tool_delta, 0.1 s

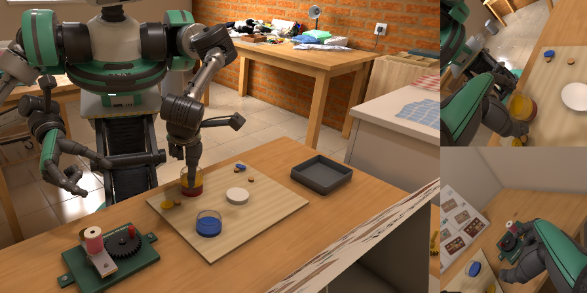R -236 366 541, 89 42 -17, -26 16 -95, 47, tips 15 5 124, 15 89 125, 6 44 74, -10 40 66, -22 39 60. L -52 415 650, -1 100 1, 6 1 -100, 74, tips 15 -3 124, 24 -91 126, 6 -92 126, -10 -40 60, -22 -39 55. Base. Camera 478, 2 47 88, 100 -4 0

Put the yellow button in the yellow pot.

R500500500i500501500m500500500r500500500l501500500 L500500480500501479512t500507500i500494500m500495500r500500502l501500502 B500500500
